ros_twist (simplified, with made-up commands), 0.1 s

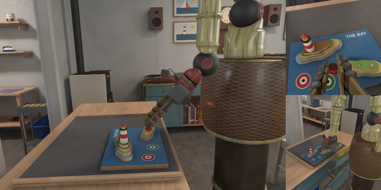R 503 34 118, 57 -37 -73, -53 -85 1, 16. Base. Camera 789 678 368, -37 -91 -21, -92 38 -3

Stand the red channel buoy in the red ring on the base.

twist: {linear: {x: 0.101, y: 0.227, z: -0.081}, angular: {x: -0.01, y: -0.02, z: 0.37}}
gripper: {position: 0.008}
cmd_vel: {linear: {x: 0.000, y: 0.000}, angular: {z: 0.00}}
